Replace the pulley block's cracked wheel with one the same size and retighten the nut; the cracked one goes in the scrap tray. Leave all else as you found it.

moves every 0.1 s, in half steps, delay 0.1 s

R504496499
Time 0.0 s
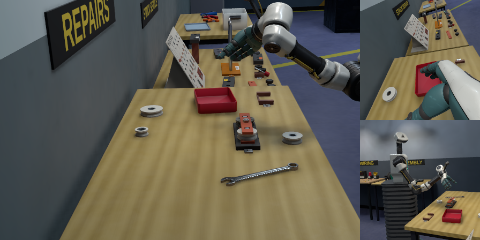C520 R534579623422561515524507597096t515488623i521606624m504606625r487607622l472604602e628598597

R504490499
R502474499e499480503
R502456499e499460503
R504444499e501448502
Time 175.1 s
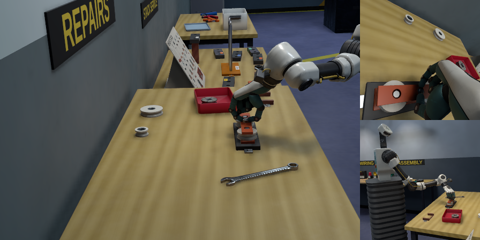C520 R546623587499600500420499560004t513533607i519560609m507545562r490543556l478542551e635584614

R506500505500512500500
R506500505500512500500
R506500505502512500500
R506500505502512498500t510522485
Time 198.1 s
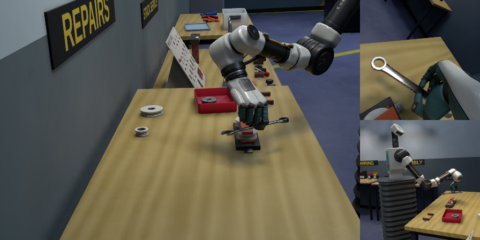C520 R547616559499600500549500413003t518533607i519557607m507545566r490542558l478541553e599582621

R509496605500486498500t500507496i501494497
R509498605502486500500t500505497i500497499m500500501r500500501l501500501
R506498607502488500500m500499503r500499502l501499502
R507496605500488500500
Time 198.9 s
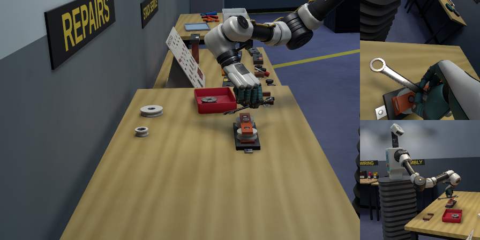C520 R549616599500600500564500423003t518532608i519557607m507544568r490541560l478540555e596569661

R503524514
R502514500
hold
hold
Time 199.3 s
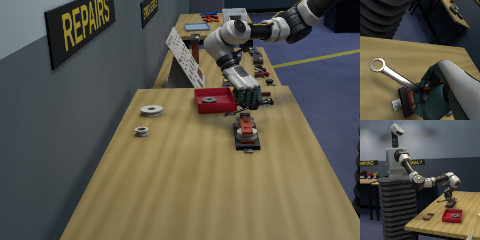C520 R550620605500600500566500425003t518532608i519557607m507544568r490541561l478540555e597567665

hold
R502502498
R502510498500502500500
R502514496
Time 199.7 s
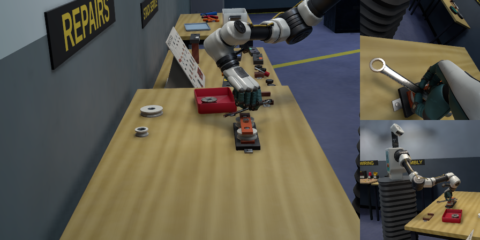C520 R550621605500600500566500425003t518532608i519557607m507544568r490541561l478540555e597567665

R502512498
hold
hold
hold
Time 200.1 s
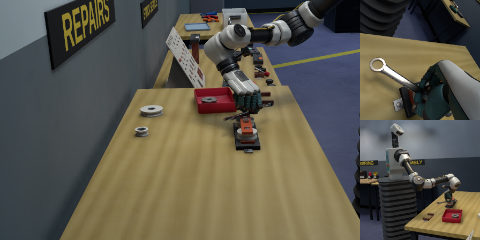C520 R550623605500600500565500424003t518533607i518557607m507544568r490541561l478540555e598569664

R500498498t500503499i500498500
Rt501500500i500499500
Rt500498500i500502500
Rt500495501i500504500
Rt499492499i499510499m500500501r500500501l500500501
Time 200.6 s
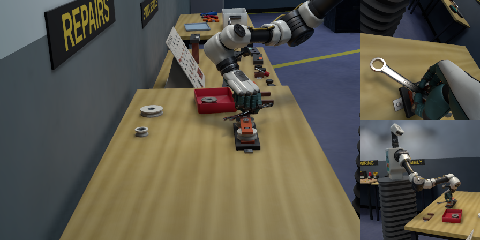C520 R550623605500600500565500424004t518532608i518558608m507544569r490541561l478540555e598569663

Rt499491500m500499503r500500502l501499502
Ri499506500m500499504l501499503
Rt500500499m500500504r500500502
Rt500503499r500500502l500500502
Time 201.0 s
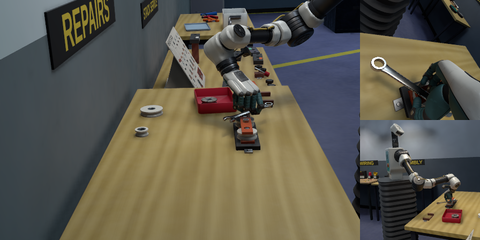C520 R550623605500600500565500424017t517523607i517567607m507543571r490541562l479539557e598569663

Rr500500502
Rr500500502l500500501
Rm499500501
R504500500r500499501
R506506505502498500500r500499501
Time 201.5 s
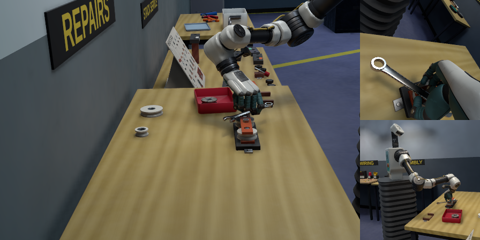C520 R550623605500600500565500424015t517526606i517568608m506544574r490541565l479539559e598569663

R505508507
hold
hold
hold
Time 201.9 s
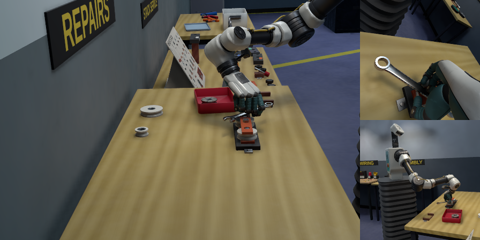C520 R550625606500600501566500425015t517526606i517568608m506544574r490540566l479539559e598569663

hold
hold
hold
R502498496
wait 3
R502496500t500505500i500495500
R502494500
hold
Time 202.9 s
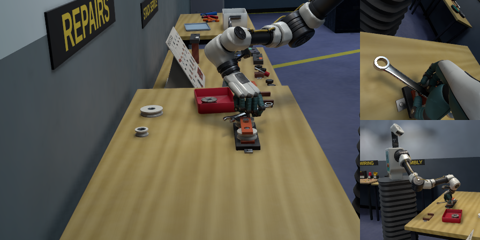C520 R550625606500600500566500425014t517527606i517567608m506544574r490540566l479539559e598569663

Ri501495500
Ri501495500
Rt500497500i500495500
Rt500496500i500495500
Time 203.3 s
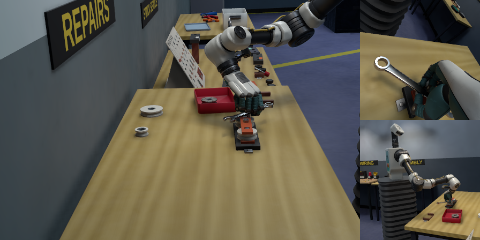C520 R550624606500600500566500425006t517531606i518561608m506544574r490540566l479539559e598569664

Rt501503499i501497498m500500499r500500499
Rt501508497i501494496m500500497r500500497l501501498
Rt501507498i501496497
R500496500i500495498m500500497r500500497l501501497
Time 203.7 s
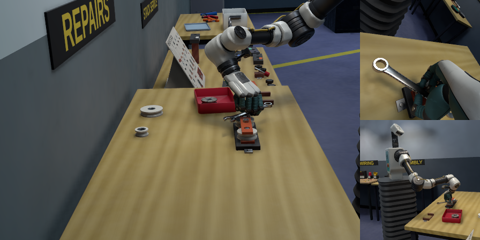C520 R551624606500600501566500425005t518531606i519559608m506544573r490540565l479539559e598569664

R500494500i501495498m500500497r500500497
R500490498m500500497r500500497l500500498
R500488498t500504498i501493496m500500497r500500497l500500498
R500486498t500502499i501494497m501500497r500500497l500500498
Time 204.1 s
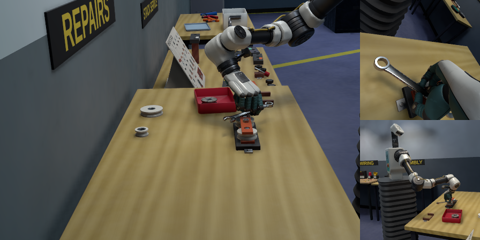C520 R550624606500600501566500425004t518533606i518559608m506544569r490540561l479540556e598569664

R502488498t500503499m501500497l500501498
Rm500500497r500501497l500501498
Rm500500497l500501498
R502496498m500501498l500501498
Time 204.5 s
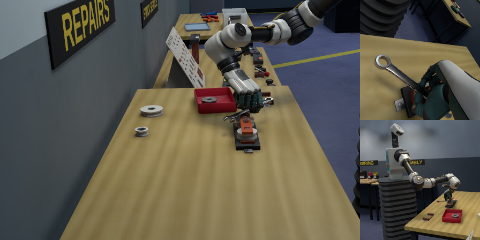C520 R550622606500600501566500425004t518533606i518559608m507544565r490540558l479541553e598568665

Rm500501498r499501499
hold
hold
R502500500t499503498r500502499
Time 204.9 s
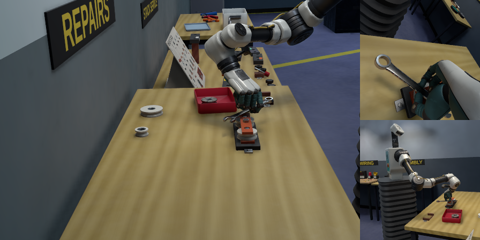C520 R550622606500600501566500425004t518533607i518559608m506545563r490541556l478542551e598568665

R502504500
R502504498498500500500
hold
R500498498
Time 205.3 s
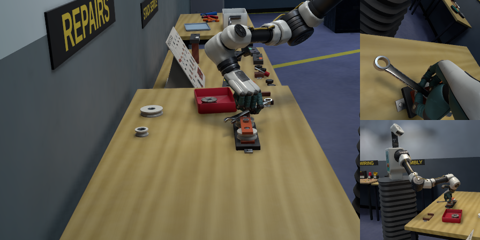C520 R550623606500600500566500425004t517533606i518559608m506545563r490543556l478542551e598568664

hold
hold
Rt500502498i501496498
Rt500501499i500499499
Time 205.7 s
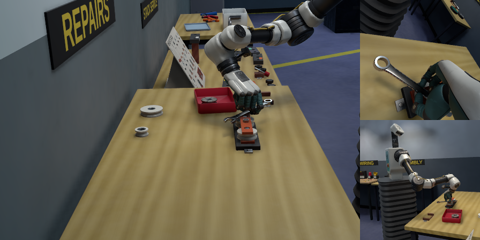C520 R550623606500600500566500425004t517533606i518559608m506545563r490543556l478542551e598568664

Rt500499500i500501500
Rt500496500i500503500
Rt500494501i500504500
R502498500t500493501i499507499m500499505r500498504l501498502
